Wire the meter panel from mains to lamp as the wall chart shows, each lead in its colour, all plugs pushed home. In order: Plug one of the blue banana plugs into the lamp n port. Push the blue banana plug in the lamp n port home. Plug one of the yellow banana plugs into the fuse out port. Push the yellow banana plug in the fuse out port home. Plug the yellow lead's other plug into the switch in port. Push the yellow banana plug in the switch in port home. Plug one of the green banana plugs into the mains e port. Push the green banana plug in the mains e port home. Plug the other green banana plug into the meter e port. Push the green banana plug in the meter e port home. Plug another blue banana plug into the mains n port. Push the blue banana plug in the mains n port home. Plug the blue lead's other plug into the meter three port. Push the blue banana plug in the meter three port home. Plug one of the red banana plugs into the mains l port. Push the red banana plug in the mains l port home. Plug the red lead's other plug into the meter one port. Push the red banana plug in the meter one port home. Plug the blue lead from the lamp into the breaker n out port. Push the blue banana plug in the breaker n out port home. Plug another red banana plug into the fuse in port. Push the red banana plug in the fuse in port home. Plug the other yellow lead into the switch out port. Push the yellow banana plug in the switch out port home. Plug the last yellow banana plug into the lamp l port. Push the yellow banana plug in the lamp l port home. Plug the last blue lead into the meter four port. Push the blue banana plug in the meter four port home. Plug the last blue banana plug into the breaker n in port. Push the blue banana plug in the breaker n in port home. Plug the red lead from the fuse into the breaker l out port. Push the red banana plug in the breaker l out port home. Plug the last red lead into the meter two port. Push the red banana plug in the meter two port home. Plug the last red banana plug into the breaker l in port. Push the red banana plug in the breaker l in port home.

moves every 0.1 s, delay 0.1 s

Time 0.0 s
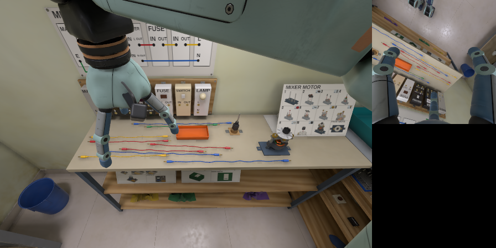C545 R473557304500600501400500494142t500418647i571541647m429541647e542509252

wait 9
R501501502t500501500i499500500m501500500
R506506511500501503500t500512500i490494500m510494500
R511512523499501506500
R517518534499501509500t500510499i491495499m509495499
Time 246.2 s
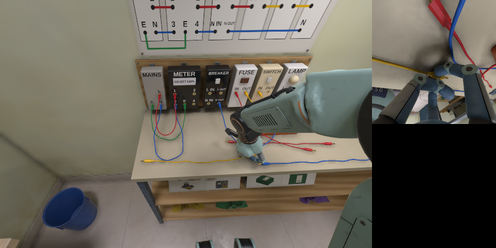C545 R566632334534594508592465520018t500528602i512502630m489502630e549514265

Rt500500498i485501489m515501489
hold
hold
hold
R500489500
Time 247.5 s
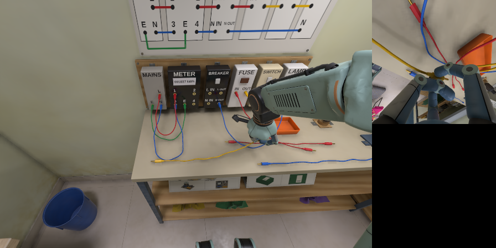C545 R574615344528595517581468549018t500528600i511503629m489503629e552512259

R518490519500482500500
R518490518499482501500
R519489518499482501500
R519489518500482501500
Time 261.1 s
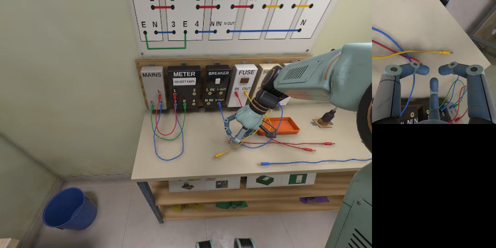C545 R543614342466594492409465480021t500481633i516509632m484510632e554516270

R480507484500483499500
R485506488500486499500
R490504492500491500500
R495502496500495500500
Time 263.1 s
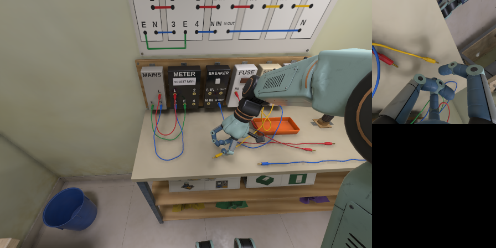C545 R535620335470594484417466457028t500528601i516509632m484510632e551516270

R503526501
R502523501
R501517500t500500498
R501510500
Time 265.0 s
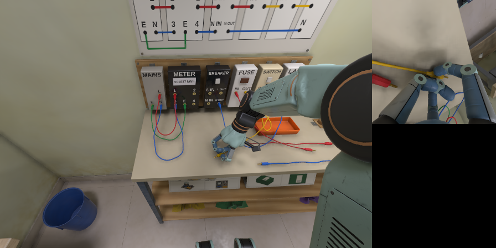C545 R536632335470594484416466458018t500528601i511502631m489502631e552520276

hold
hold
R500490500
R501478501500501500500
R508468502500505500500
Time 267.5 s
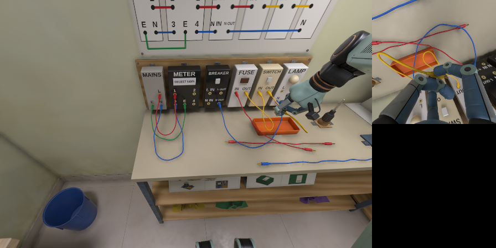C545 R592592357486595526436471571018t500528602i511502631m489502631e561515265

R523508523501518498500
R523509523501518498500
R523509523500518498500
R523509523500518498500
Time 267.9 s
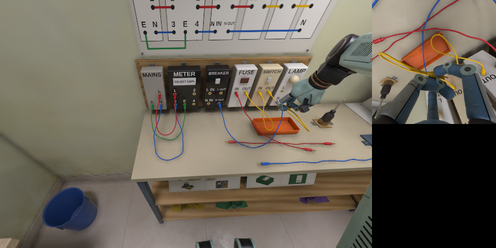C545 R602596367496596529458472586018t500528602i511502631m489502631e565520273

R522509523500518498500
R522509524500518498500
R521508526500518499500
R516507530500514499500
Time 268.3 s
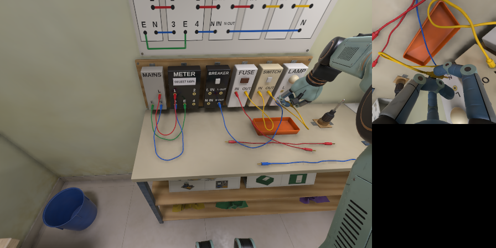C545 R612599378506596528483473595018t500528602i511502631m489502631e571528284

R511505533500509499500
R505503527501505499500
R501501518501502499500
R500499508
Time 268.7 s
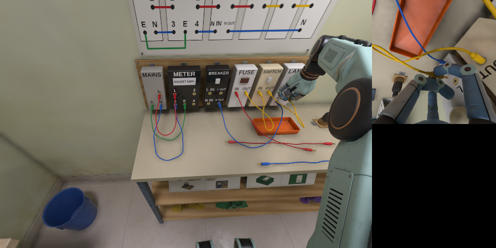C545 R615601390509596527491474596018t500528602i511502631m489502631e574538293

hold
hold
hold
hold
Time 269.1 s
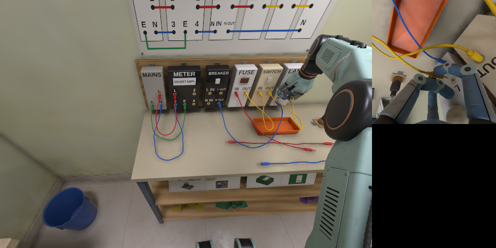C545 R616601390510596527491473596018t500528602i511502631m489502631e575538294

hold
hold
hold
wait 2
R499500502504501500500
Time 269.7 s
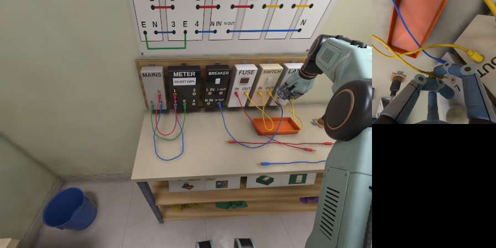C545 R616601390510596528491473596018t500528602i511502631m489502631e574538293

R499500504508502500500
R499500504506502500500
R500500504
R500501505
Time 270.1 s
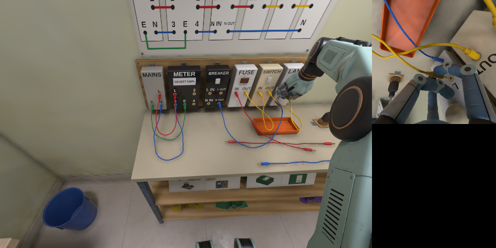C545 R615600392510593534493466594018t500528602i511502631m489502631e573535291

R500500504
R499500503
R499499503
R500500504
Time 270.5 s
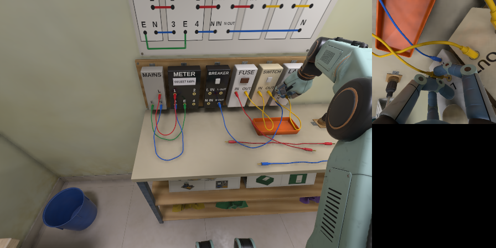C545 R615601394510593535493466594018t500528602i511502631m489502631e574537293

R500500504501500500500
R500499505504499500500
R499497506508498501500
R499498508509498501500
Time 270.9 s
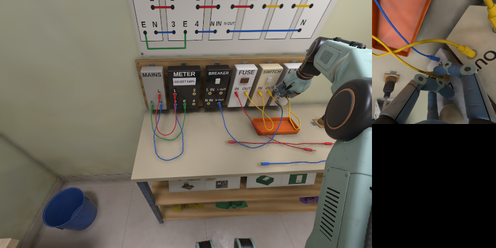C545 R615600396510592538492462592017t500528602i511500631m489501631e574536292

R500499509508498500500
R500500504
R499499499
hold
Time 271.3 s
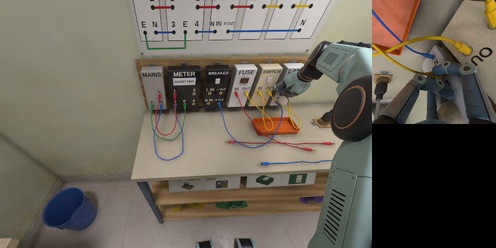C545 R615600398508588546491454589018t500528602i511499630m489499631e573534291

hold
hold
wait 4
Ri512507505m488507505
Ri512512508m488512508
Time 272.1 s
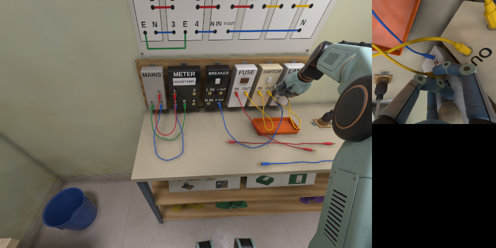C545 R615600397508588546491454588018t500528602i511500631m489500631e573534290

R500500500i511514508m489515508
Ri506507506m490515506
Rt500500498i502500504m495511505
Ri500496502m500504504
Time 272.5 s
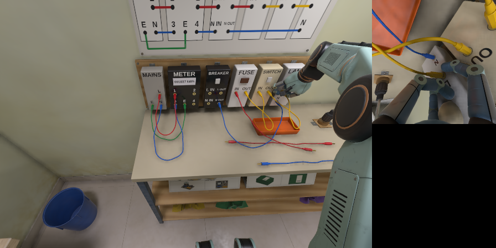C545 R615600397508588547491454588038t500528602i523513640m476513640e573534290

Ri498496500m505498502
Rm507494502
Rm507491500
Rt500500501m508489498
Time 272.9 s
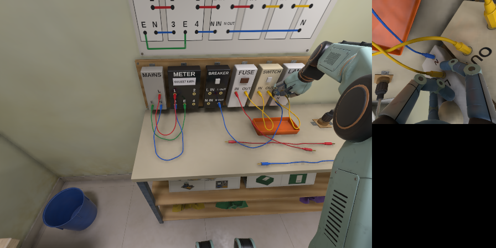C545 R615600397508588547491454588035t500528600i522509641m477511643e573534290

Rm507492495
Rt500500502m501498496
R500500499501499500500m494507498
R500498494505499500500m496510498
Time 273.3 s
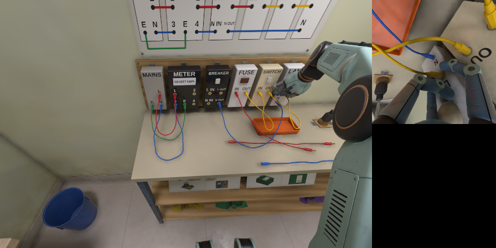C545 R615600397508588547491454588029t500528602i521508641m484501639e573534289

R500497487509498500500m496513499
R500496483512497501500i498500502m497508504
R500497485511498501500i496500503m504499503
R501498491506499500500i495500503m507494502
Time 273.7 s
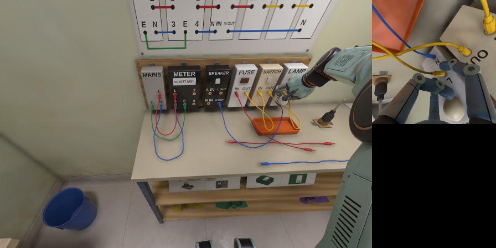C545 R615598392506580559488442580035t500528602i521508642m479514640e570525281

Ri496500503m507494502
Ri498501503
Rm500500503
R500500500i492496501m508496501
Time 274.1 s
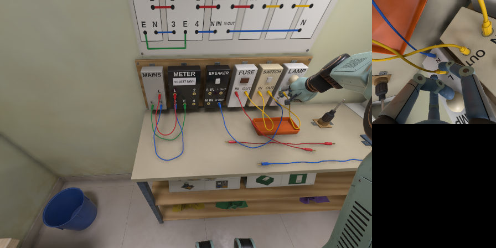C545 R615598391506578562488439578027t500528602i517509646m486508643e570524279

Ri484491491m514492493
Ri484491491m515492491
Ri484491489m515491489
Ri484493489m516493489
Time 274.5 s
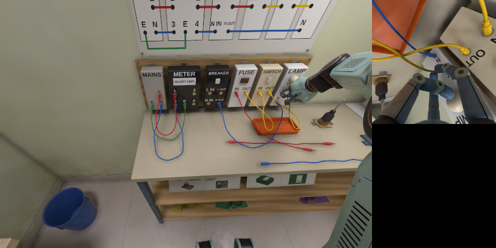C545 R615598391505578562488439578015t500528603i509504643m492503642e570525279

Ri484495489m516495489
Ri484496490
hold
Rt500500498
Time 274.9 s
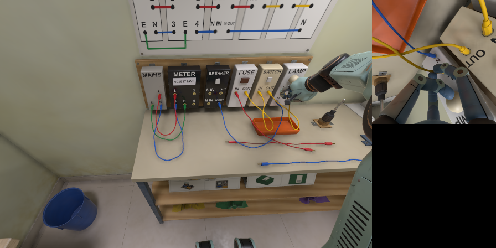C545 R615598391505578562488439578014t500528603i508502643m492501641e570525280

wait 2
R500500502
R499499507
R499499512
R499500515
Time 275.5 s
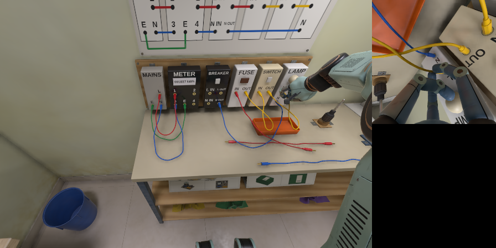C545 R615598392505579562488439578014t500528601i508499642m492499640e571525281

R499500517
R499500517t500500502
R499501513
Rt500500499
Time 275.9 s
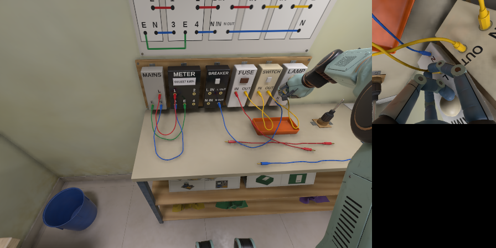C545 R614597398505579561488440579020t500528602i508490637m492490636e572528285

hold
hold
hold
R500502501
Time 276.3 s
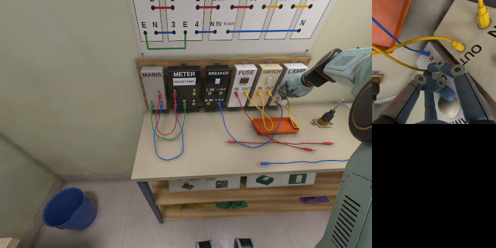C545 R614597398505579561488440579020t500528600i508490637m492490636e572528285

R500502495
R500502496
hold
hold
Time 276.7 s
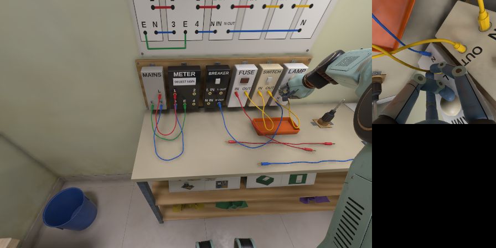C545 R614597396505579562488439578015t500528600i508496640m491495638e571527283

Rt500500502i506504503m495504503
Rt500500499i510505502m490505502
Ri508505500m492505500
Rt500500499i509505500m491505500
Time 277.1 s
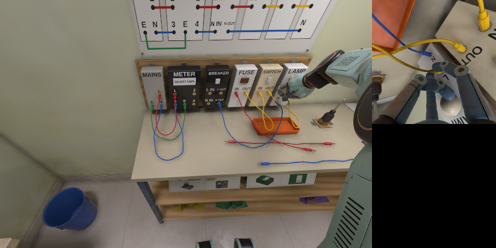C545 R614598396505579562488439578023t500528600i515500641m485499640e571527283

Ri507508504m493508505
Rt500500501i502507505m500507505
Ri498505504m504505504
Rt500500502i497503502m503503503
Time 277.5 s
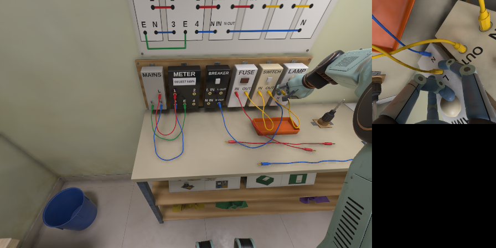C545 R614598396505579562488439578030t500528600i520507645m481507644e571527283

Rm502502502
hold
hold
R500494492t500477521i499500486m500501486
R501488483t500458528
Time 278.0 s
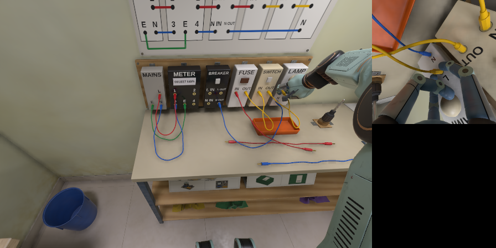C545 R614598396505579562488439578028t500528602i517509646m483509646e571527283

R500485471500496500500t500462524
R499488463498491501500t500477511
R499494458497486501500t500488505
R499500458496483501500
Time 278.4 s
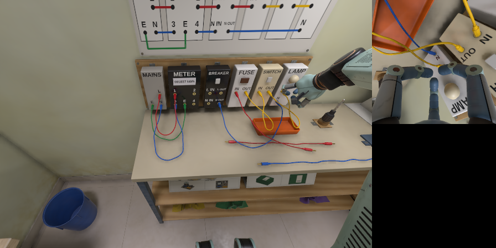C545 R614592382500579561481440578019t500486632i516509632m483510632e569519272

R498503457495481501500t500496502
R497504458495481501500t500499499
R498504458496481500500t500500499
R498504457496481500500
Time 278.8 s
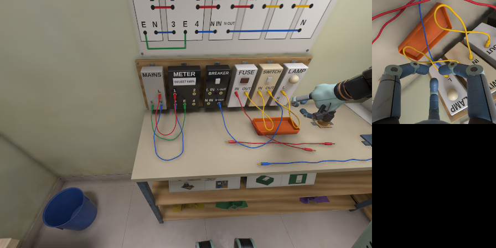C545 R613593365485582555463444574022t500481634i516509632m483510632e568517267

R497504457495481500500
R497504459495481499500
R496504460495481499500
R494504462495481499500
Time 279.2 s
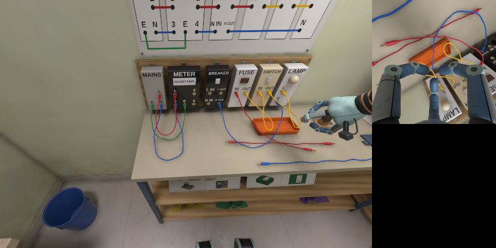C545 R611595346472585544442448563022t500481633i516509632m483510632e568514262

R489506468496481498500
R483507473496480498500
R476508480496480498500
R470509486496481498500
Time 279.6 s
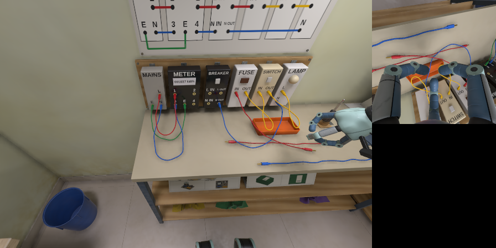C545 R606597331464588530425453547022t500481633i516509632m483510632e566513260

R466510491496482497500
R463512494497481497500
R465515496497481497500
R470519498497481497500
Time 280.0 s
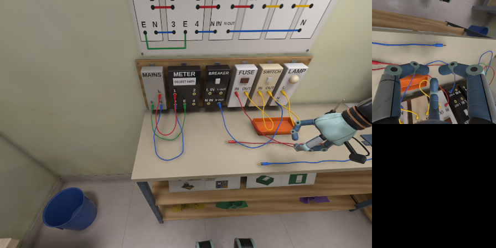C545 R591602326461591515412459525022t500481633i516509632m483510632e561512258

R476524499498481497500
R483527500498482497500
R491524500499487498500
R497519500500491498500
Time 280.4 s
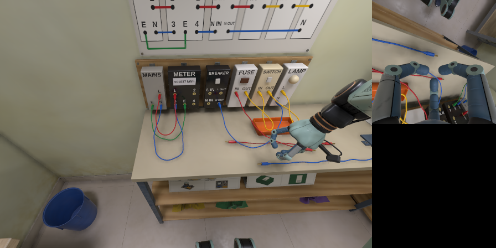C545 R581612325464593500407464501022t500481633i516509632m483510632e560513261

R499510500500495499500
R500503500
R500500500
hold
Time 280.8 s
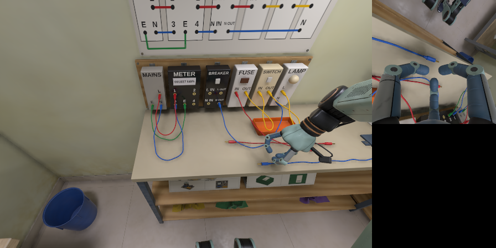C545 R580617325465594497407465493022t500481633i516509632m483510632e561514264

Rt500506503
Rt500510505
Rt500517497
Rt500521487
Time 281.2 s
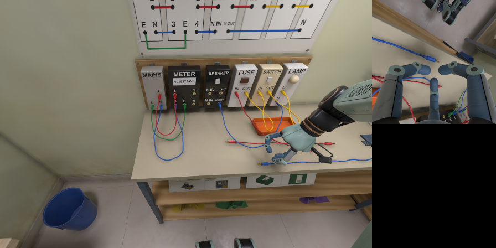C545 R580617325465594497407465493019t500486636i516509632m483510632e561514264

Rt500521486
Rt500519484
Rt500517482
Rt500515482
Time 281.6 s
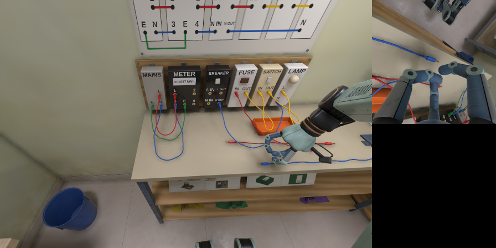C545 R580617325465594497407465493017t500512621i516509632m483510632e561514264

Rt500511486
hold
Rt500502497
hold
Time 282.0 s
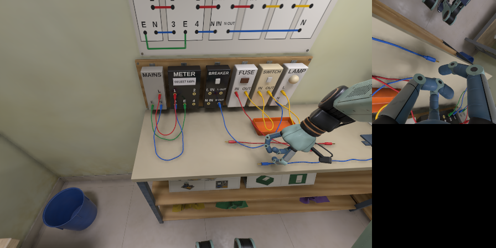C545 R580617325465594497406465493028t500528602i516509632m483510632e561514264

Rt500500501
R500501500
R500508500
R501516499500501500500
R501522499500502500500
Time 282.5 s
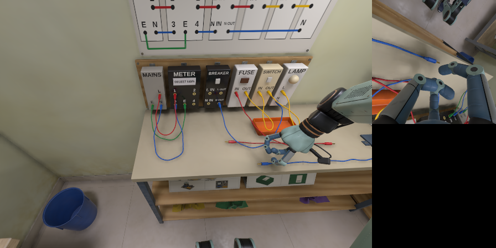C545 R580621325465594497407465493028t500528602i516509632m483510632e562515265

R501526499500503500500t500500498
R500523499
R500517500500501499500
R501510500
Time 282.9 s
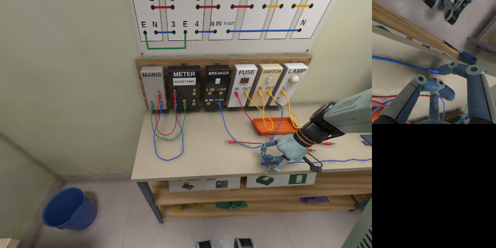C545 R580630324465594498406465496028t500528600i516509632m483510632e564517269

R500505499
R500502499t500500501
R500501500t500500502
hold
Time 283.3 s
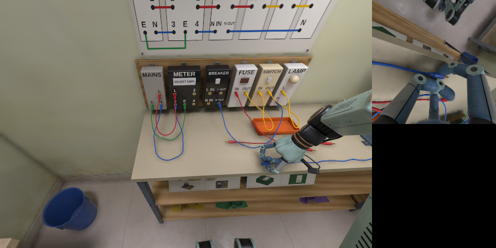C545 R580632324466594498406466496028t500528601i516509632m483510632e565518270

hold
Ri492496502m507496502
Rt500500498i492496501
Ri487493490m513493490
